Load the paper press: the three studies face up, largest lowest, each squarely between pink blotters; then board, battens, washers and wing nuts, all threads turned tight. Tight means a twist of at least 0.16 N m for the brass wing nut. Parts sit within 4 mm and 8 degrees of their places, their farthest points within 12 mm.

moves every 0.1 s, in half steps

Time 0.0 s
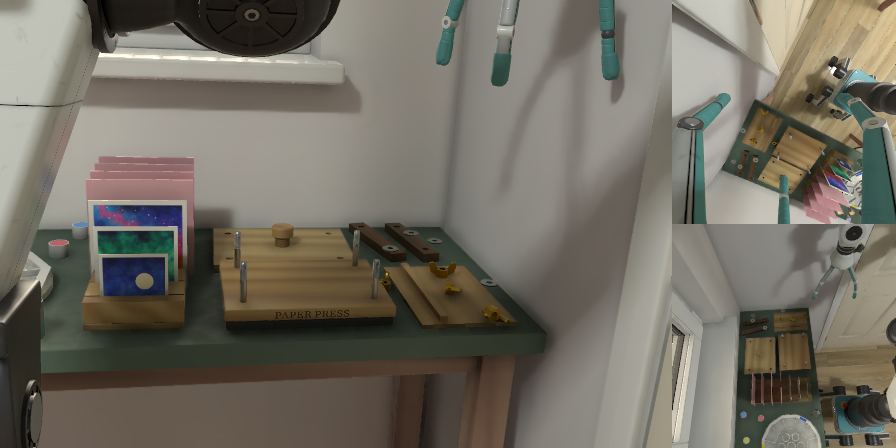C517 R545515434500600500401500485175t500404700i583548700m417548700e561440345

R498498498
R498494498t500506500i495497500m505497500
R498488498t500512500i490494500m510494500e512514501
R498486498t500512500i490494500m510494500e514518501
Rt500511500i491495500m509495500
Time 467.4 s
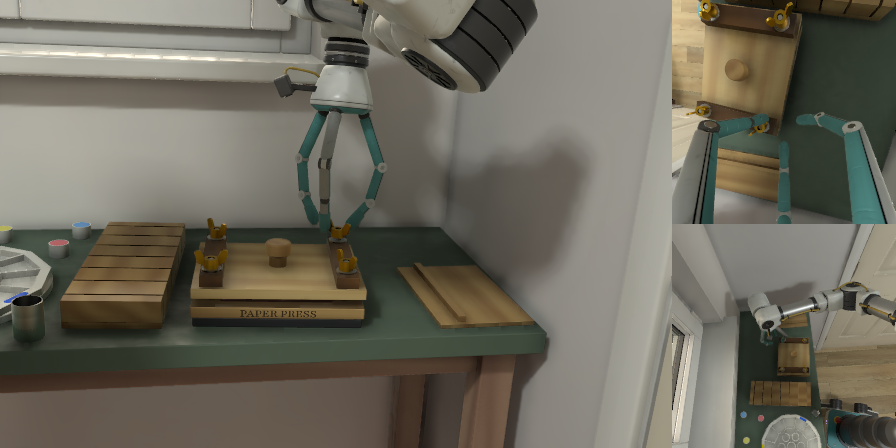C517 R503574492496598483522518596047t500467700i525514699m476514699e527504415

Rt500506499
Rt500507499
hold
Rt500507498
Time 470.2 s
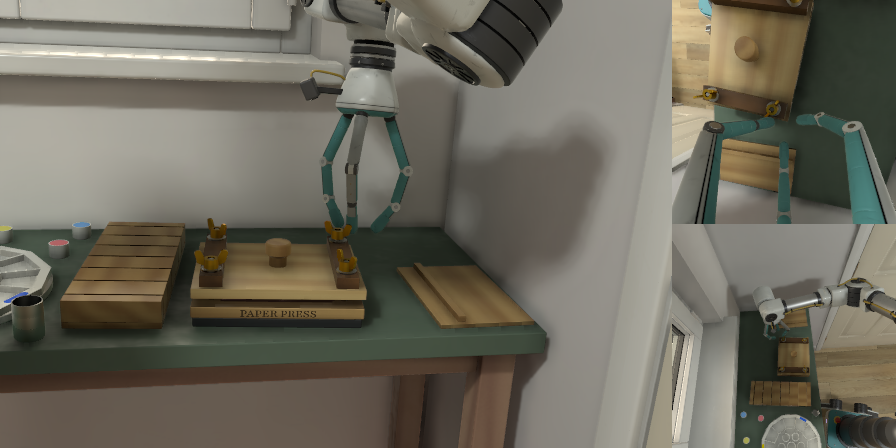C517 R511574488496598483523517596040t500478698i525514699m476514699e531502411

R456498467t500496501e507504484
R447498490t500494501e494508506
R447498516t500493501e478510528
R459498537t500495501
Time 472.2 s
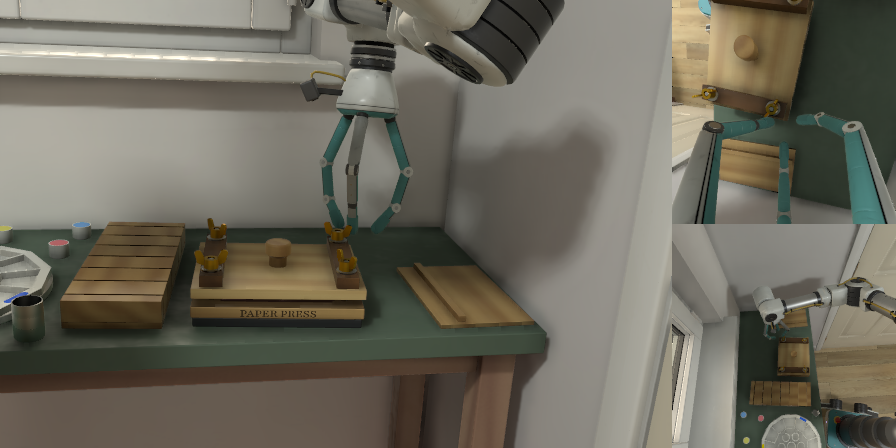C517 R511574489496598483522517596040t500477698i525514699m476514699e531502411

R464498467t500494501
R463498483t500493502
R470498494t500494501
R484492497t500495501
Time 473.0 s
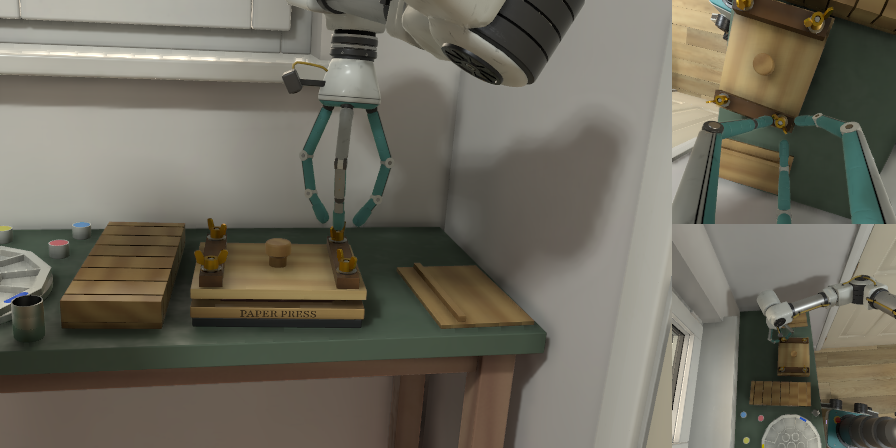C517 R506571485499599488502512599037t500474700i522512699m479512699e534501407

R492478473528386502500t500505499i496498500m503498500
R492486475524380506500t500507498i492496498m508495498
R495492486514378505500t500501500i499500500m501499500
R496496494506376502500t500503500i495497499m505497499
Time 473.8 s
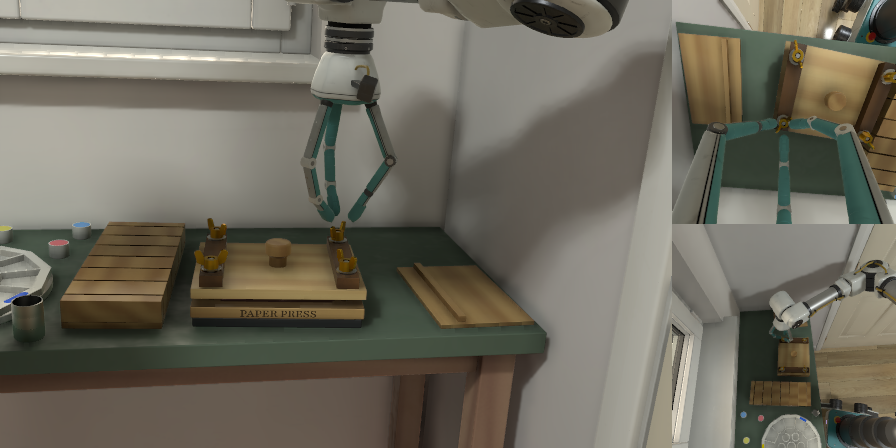C517 R505568482500600500401500514025t500480699i516509699m485509699e543491399

R498498498500376500500
R498498500500378498500
R498498498500378498500
R498498498500398500500
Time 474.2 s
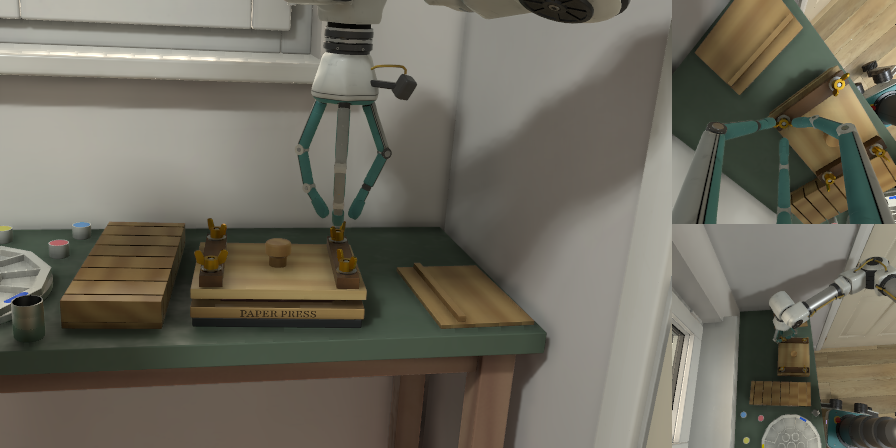C517 R506568483500600500416500445029t500479699i518510699m482511699e544488400

R498496498500438500500
R498496498500472500500
hold
hold
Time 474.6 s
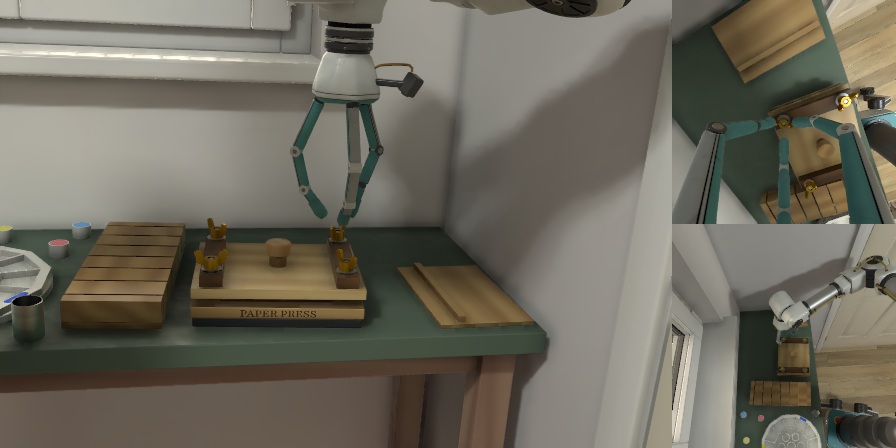C517 R505568483500600500429500430029t500479699i518510699m482511699e545487400

R496498498
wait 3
R496498498
hold
hold
R498498498
hold
hold
R504500502500512500500t500501500i498499500m502499500
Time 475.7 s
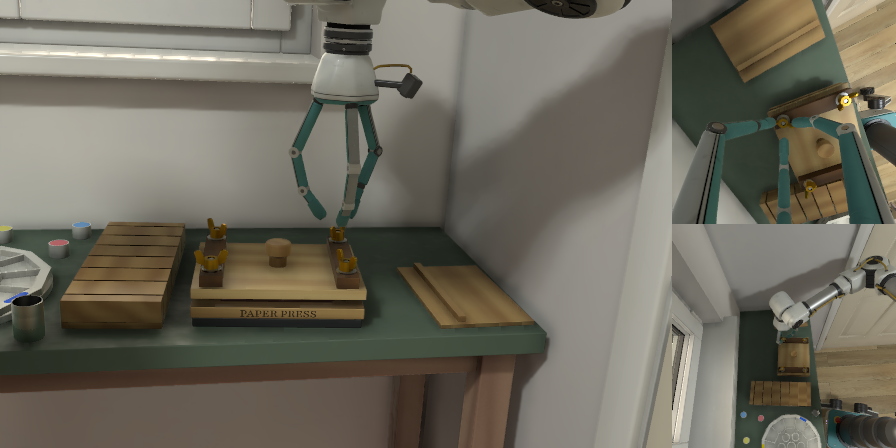C517 R505569482500600500428500430029t500479699i518510699m482511699e545487400

R508504507500522500500t500506498i492495497m508495497
R508512507500522500500t500501500i498499500m502499500
R506518504t500506499i493496498m507496498
R500518500t500498502i504502502m496502502
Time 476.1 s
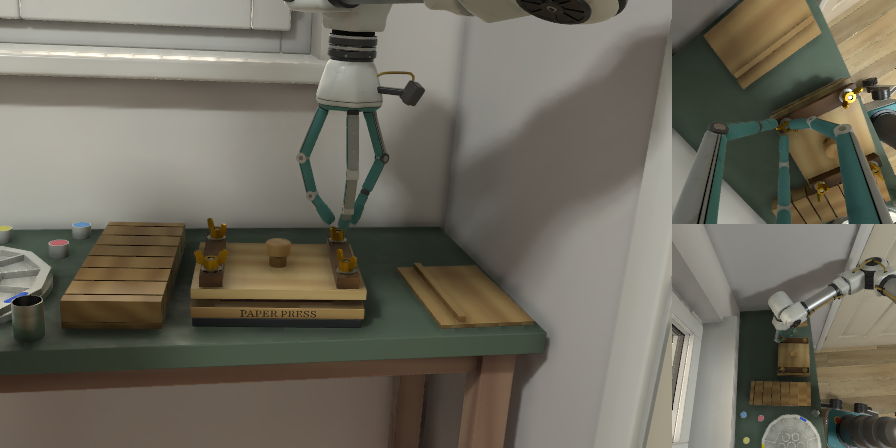C517 R507571484500600500421500438017t500483698i512507698m488507698e544488400

R498514498502504500500t500499501
R500508498502518500500t500497501
R500504496500538500500t500503500i499499500m502499500
R500500494500572500500t500505498i494497498m506497498
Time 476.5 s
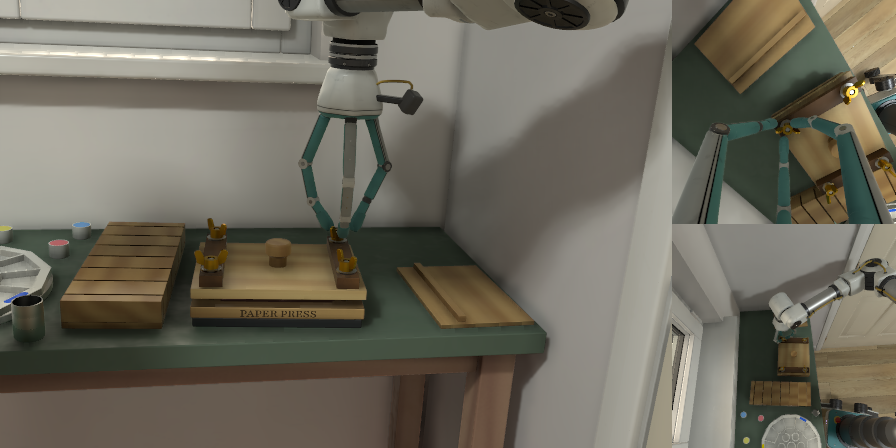C517 R507573484500600500413500450022t500483700i515508699m485509699e544489400

R501498492500600500500t500502500i498499500m502499500
R501496490500620500500t500504499i495497499m505497499
R499496490500628500500t500506499i492496498m506496498
R497498490500630500500t500499501i501501501m499500501e497512492
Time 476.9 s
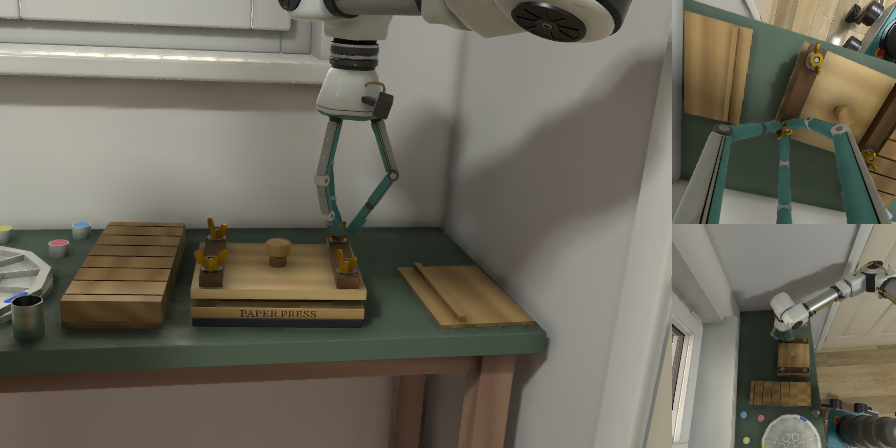C517 R507573482500600500401500517012t500489698i511504698m488508699e543492398

R495498492498630500500
R495498492500622500500i504506502
R493498491500612500500t500499500
R492498493500604500500i502506501
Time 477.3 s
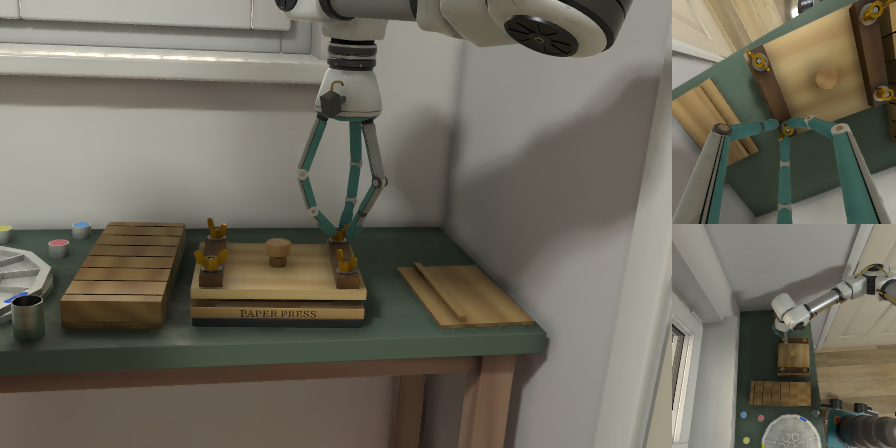C517 R507573481500600500436500577019t500484700i513504699m486511700e542494397

R492498495500596502500
R494498498500568500500i502508501m501495499
R494498500500536500500i501510501
R496498500i501512502m501491499
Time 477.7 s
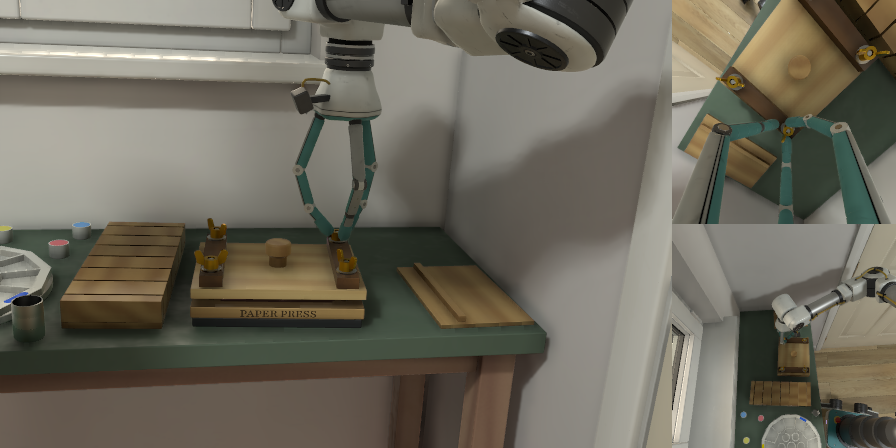C517 R506573481500600500468500595020t500484700i513501698m485513700e541497396

R498498500500504500500i502513502m501490498
R498498500i502515502m501489498
Ri502516502m501488498
R498498500500504500500i502517502m502488498
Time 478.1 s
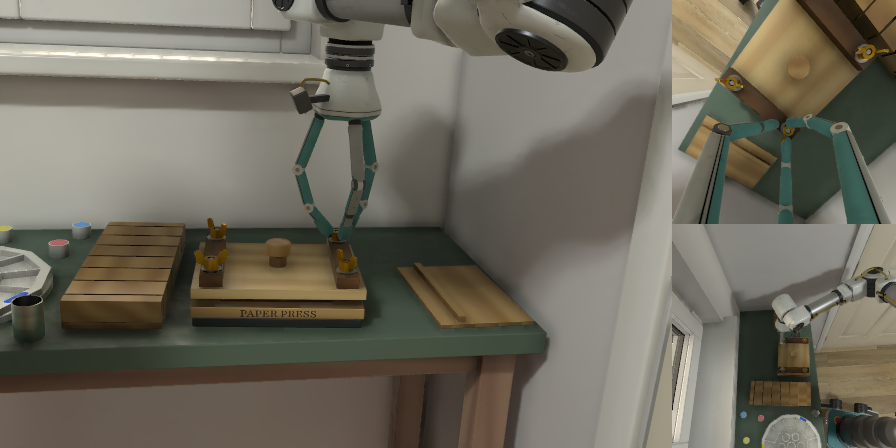C517 R506573481500600500469500595020t500484700i514502699m485512700e541497396

R498498500500508500500i502518502m502487498
R496498500500510500500i502519502m502486497
R496498500500512500500i502520502m502485497
R496498500500512500500i502520502m503485497
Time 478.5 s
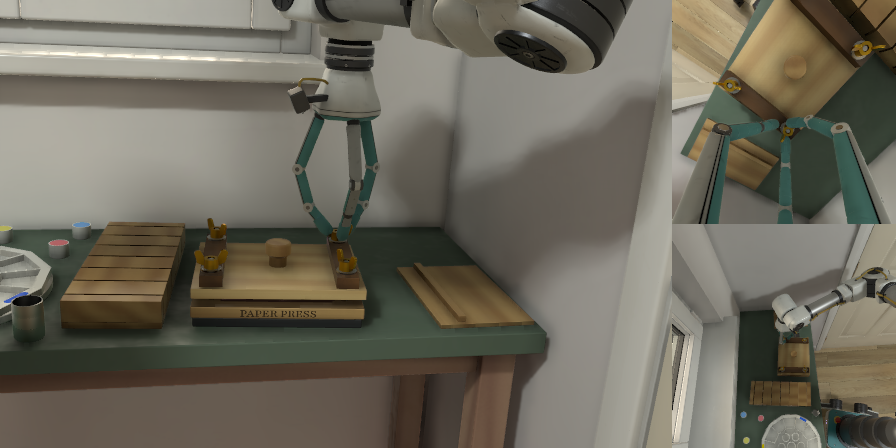C517 R506573481500600500474500596019t500484700i513503699m485512700e541497396

R498498500500514500500i502521503m503484497
R498498500500514500500i502522503m504484497
R498498500500514500500i502523503m504483497
R496498500500514500500i502523502m504483496
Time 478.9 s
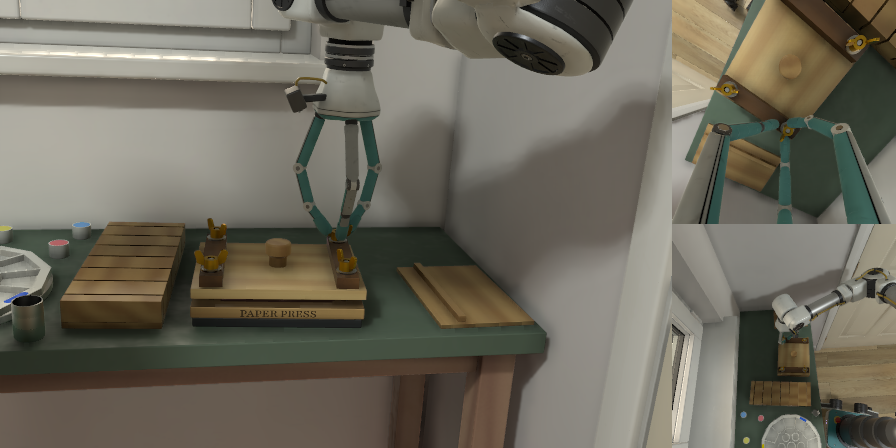C517 R506573481500600500481500598019t500484700i514504699m485511700e541498396

R496498500500514500500i502524502m504483496
R496498500500514500500m505482496
R498498500500514500500i502526502m505481495
R498498500500514500500i502527502m506480495
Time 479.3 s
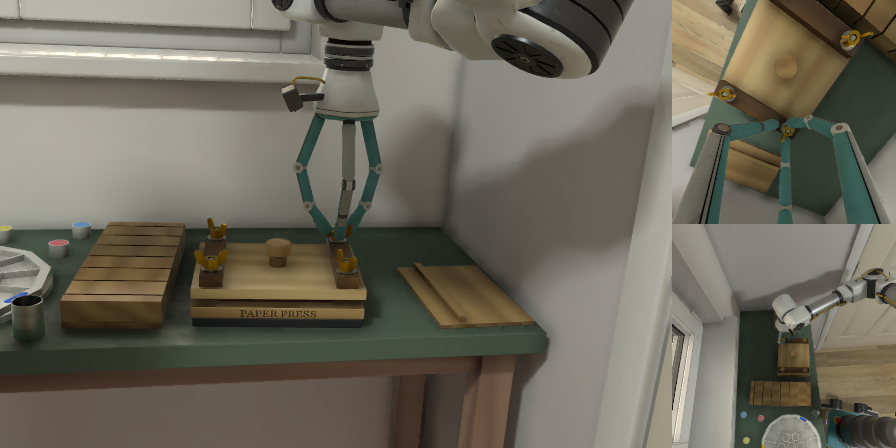C517 R505573480499600501487499599020t500484700i513503699m485512700e541498395

R498498500500514498500i502528502m506479495
R498498500500512498500i502529502
R498498500498510500500i502530502m506477494
Ri502531502m507476494
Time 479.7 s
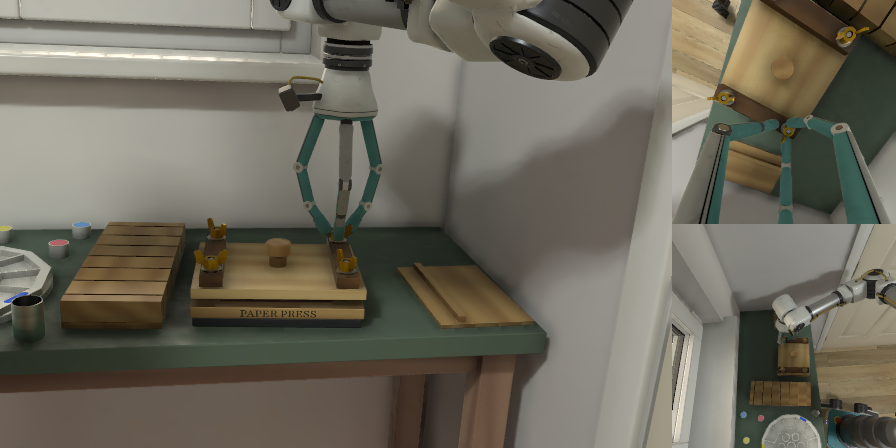C517 R505573480500600500492500600020t500484700i513503699m485513700e540499395

Ri502532502m507474493
Rm507473493
Ri503533502m508472493
Ri503534502m508471492
R498498502500512498500i503535502m508470492
R498498502500520500500i503536502m509470491
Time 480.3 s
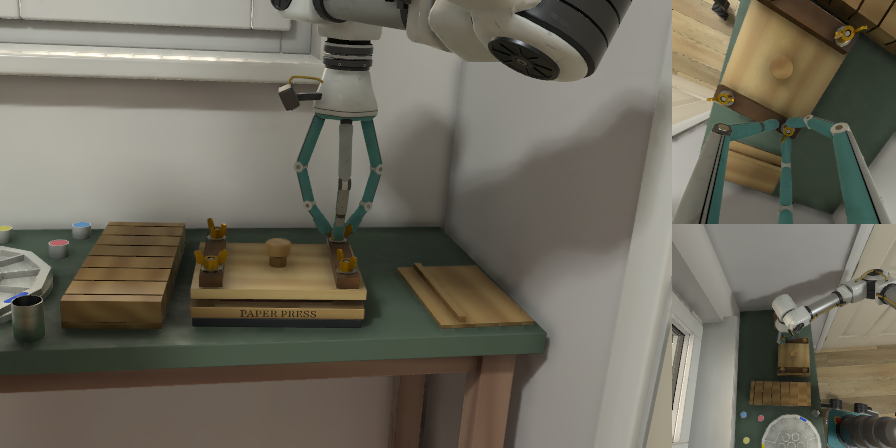C517 R505573480500600500495500600020t500484700i513503699m485513700e540499396

R496498500500526500500i503538502m509469491
R496498500500526500500i503539502m509468491
R496498500500520500500i503541502m509466490
R498498500500514500500
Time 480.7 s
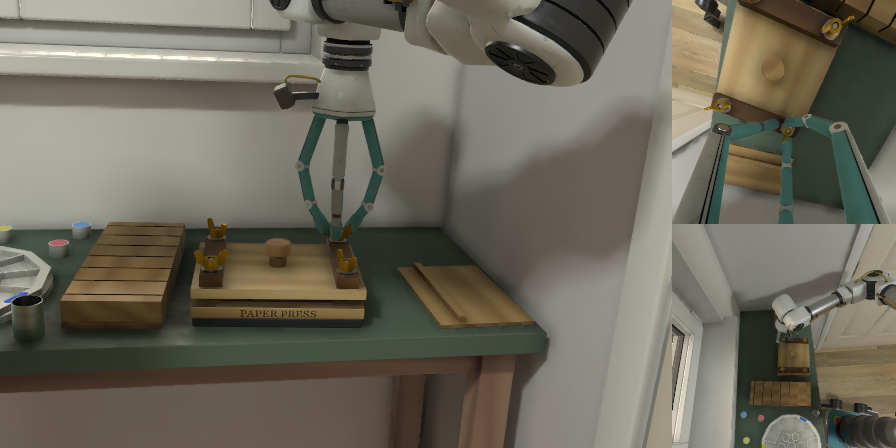C517 R505573481500600500505500600020t500484700i513500699m485514700e540500395

Ri504542502m509464489
Ri505543502m510463489
Ri506543502m510462488
Ri507544502m510461488
Rm509460487
Ri508544503m509459487
Ri508545503m509458487
Ri509545503m509458487
R496498498498498500500t500496500i513547502m506460487
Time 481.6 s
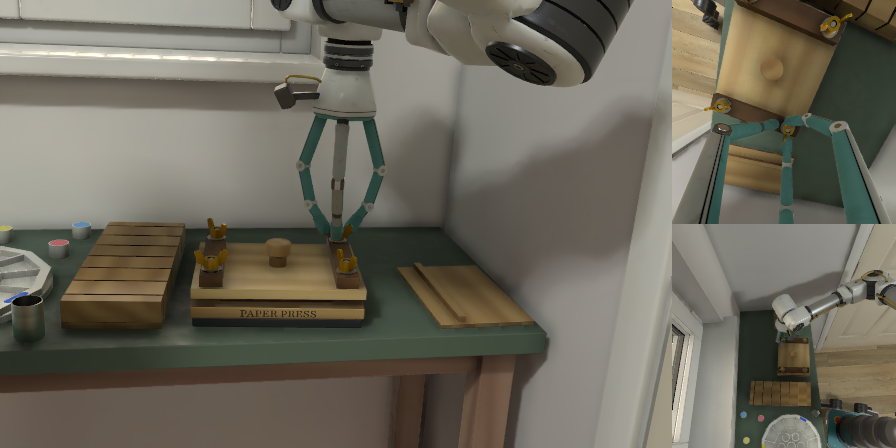C517 R505573481500600501507499600020t500484700i515499699m487514700e540500395

R498498500500486498500i514548502
R498498500500460498500i515548502
R502498498498430498500i506533499
R503492488498410498500i491481499m508471488
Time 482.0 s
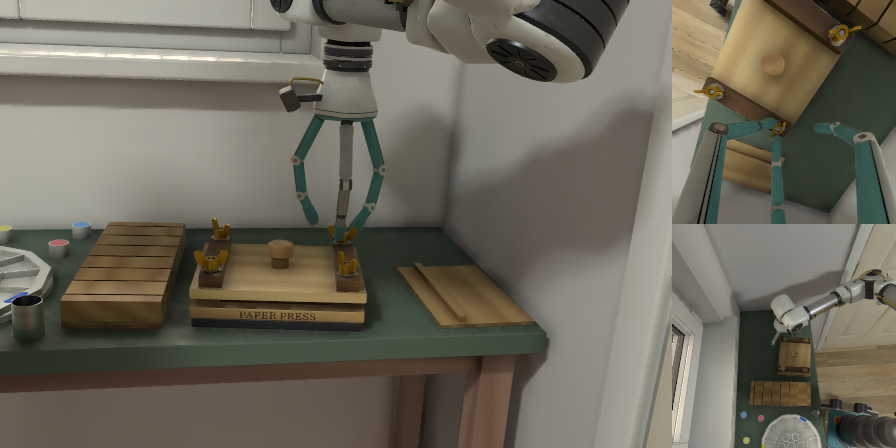C517 R505573482500600501485499599050t500480700i528546701m481494697e540498396

R505482488498406498500t500505499i506476499m513492495
R503468490498428498500t500502500i505493500m506497498
R493452487498462500500t500499500i505518500m499503501
R481446485500496500500t500496501i501518501m495503502
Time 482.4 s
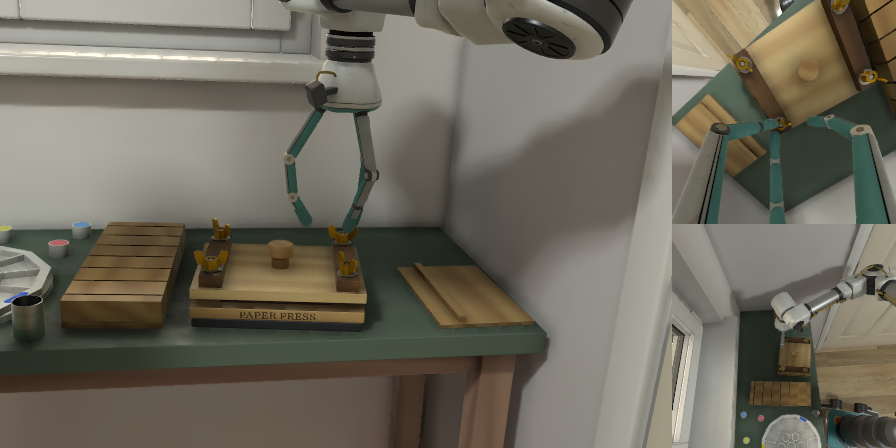C517 R506570481500600500445500583041t500482700i530535701m486491695e542494396

R471450484500518500500t500490500i506507500m490511503
R465460481500530500500t500484500i516494500m484520503
R459464479500536500500t500481500i520494499m483523502
R458466477500540500500t500487500i515493499m487517501
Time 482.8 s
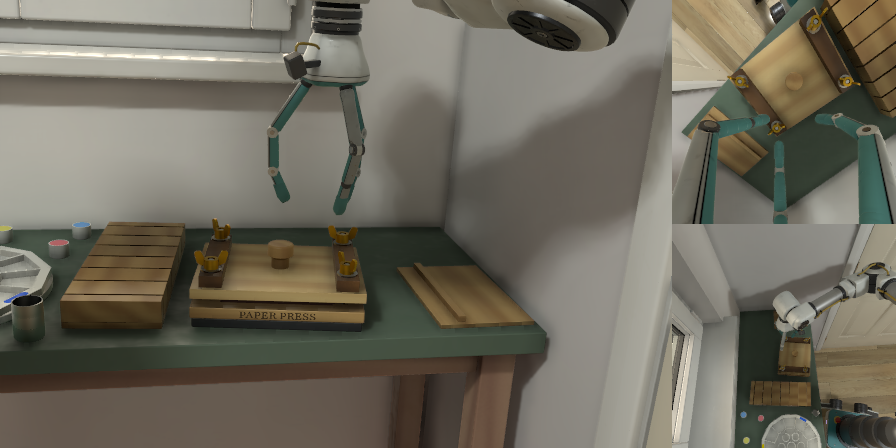C517 R501562478500600501457499590070t500465700i544537701m470511699e543493396

R456466477498542500500i507494499m494509500
R456470477498542500500i501494499
R456470477500542500500i498495500m500502500
R456472475500544500500i497497500
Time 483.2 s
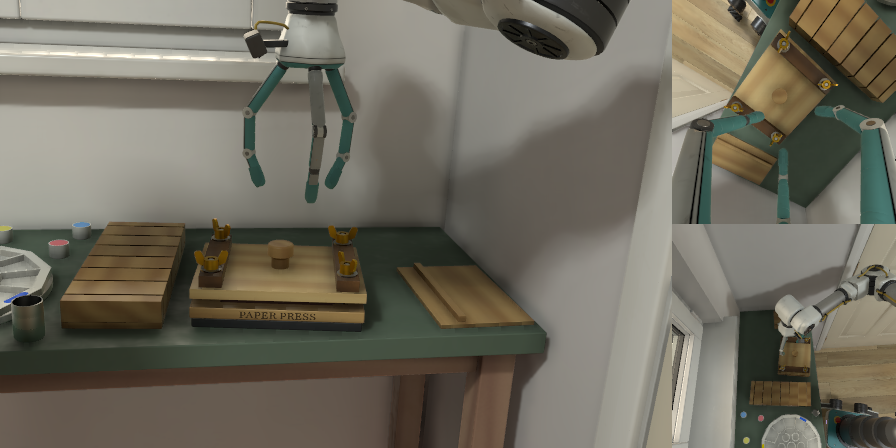C517 R494557474500600500480500598081t500459700i550530700m464520699e542495397

R454472475500544502500i497497500
R456474477500540502500i496497500e496504506
R461480479500532500500i496497500e500496506
R471486484500522500500i496498500e504492504
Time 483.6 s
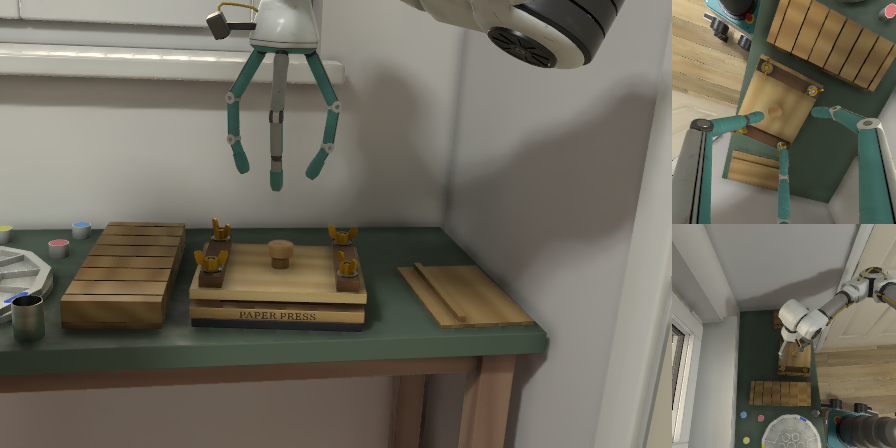C517 R486553470500600501504499600077t500459700i546527700m464520699e541497398

Ri496498500e504492502
Ri496498500
Ri496498500
Ri496497500
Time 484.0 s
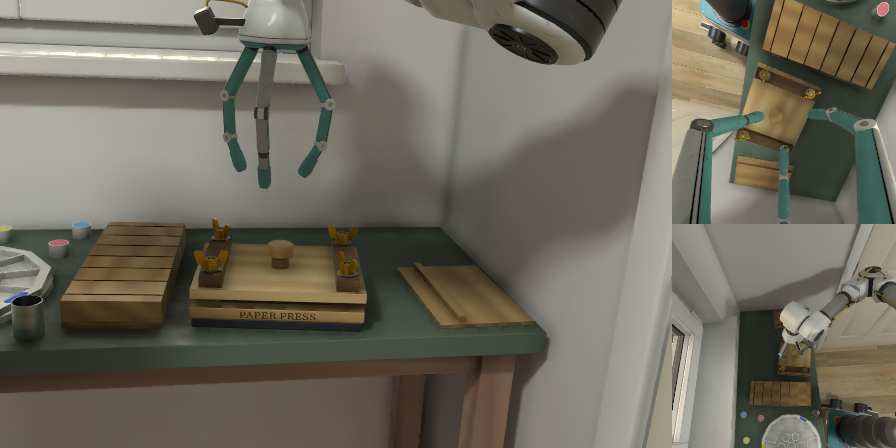C517 R484552469500600500509500600074t500459700i541524700m464520699e541496399

Ri496497500
R498496498i496497500
R501496492
R505496484
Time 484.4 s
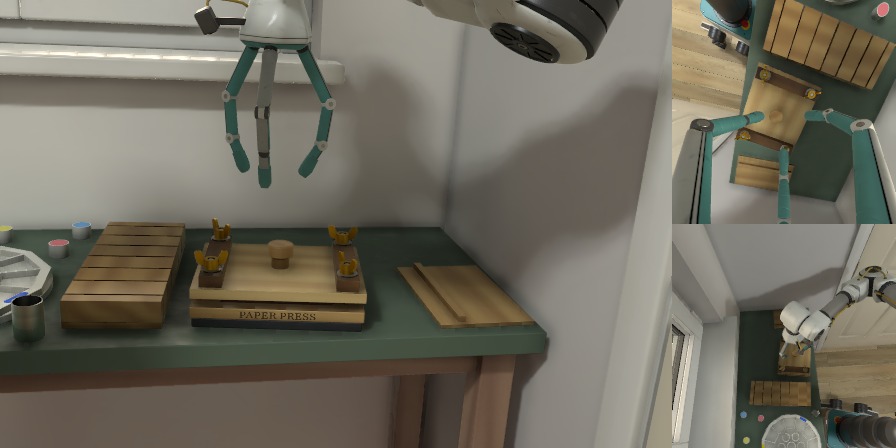C517 R485552469500600500509500600070t500459700i537521700m464520699e541496399

R514494473
R523492462
R530490452
R532488446
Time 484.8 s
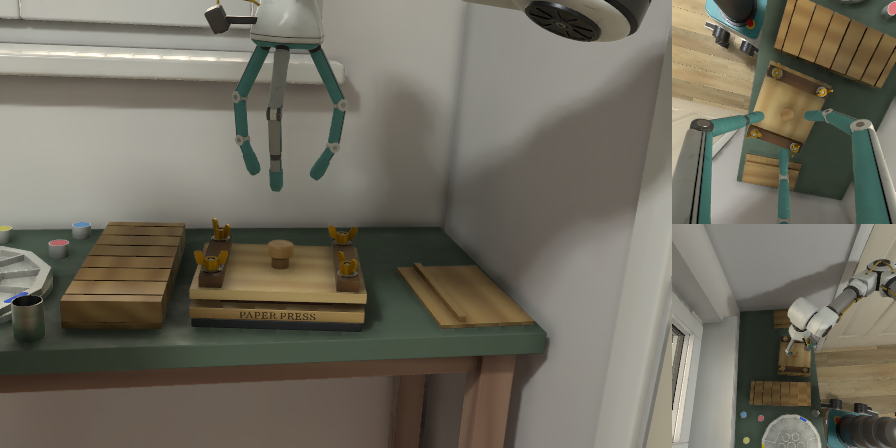C517 R489551463500600501509499600070t500459700i537521700m464520699e545491393

R532488444
R530490450
R523492462
R514494473
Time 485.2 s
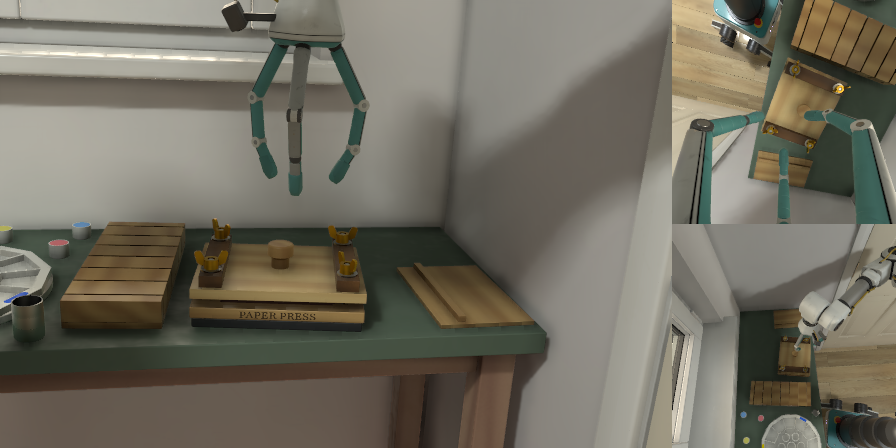C517 R494550455500600501509499600070t500459700i537521700m464520699e551480384

R505494484
hold
hold
hold
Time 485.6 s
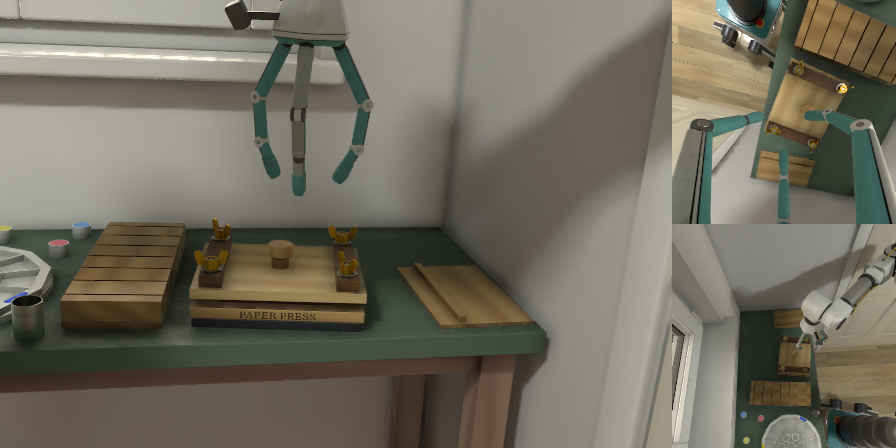C517 R495550453500600501509500600070t500459700i537521700m464520699e552478382

hold
hold
hold
hold
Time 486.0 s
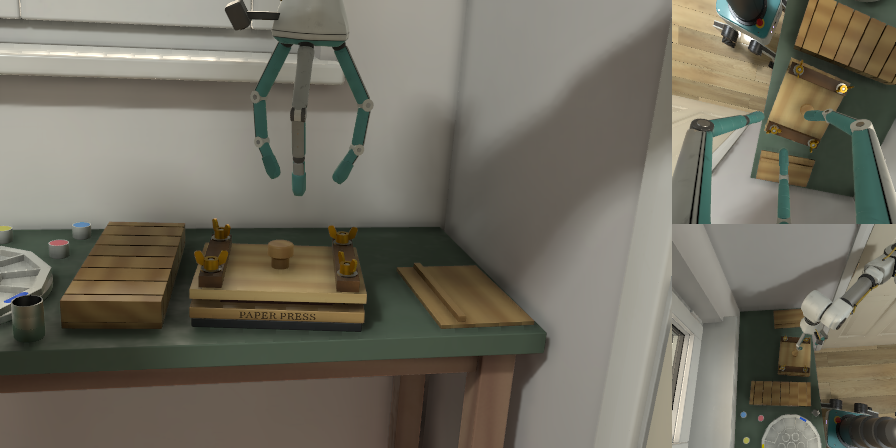C517 R495550453500600500509500600070t500459700i537521700m464520699e552478382

hold
hold
hold
hold
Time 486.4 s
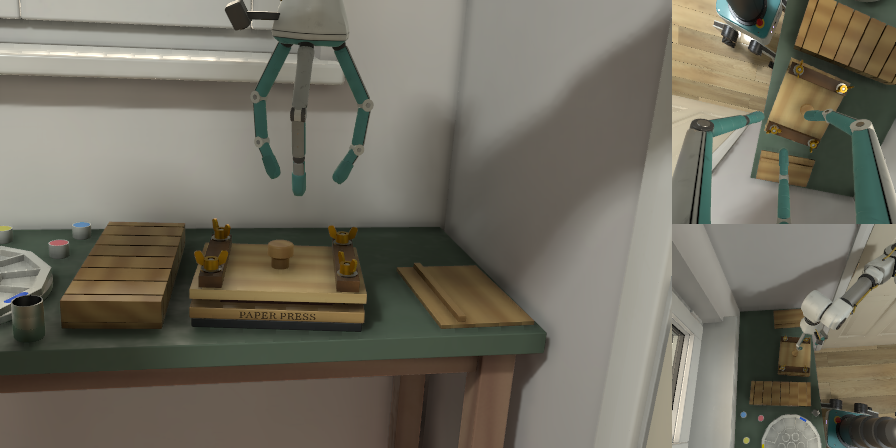C517 R495550453500600500509500600070t500459700i537521700m464520699e552478382

done
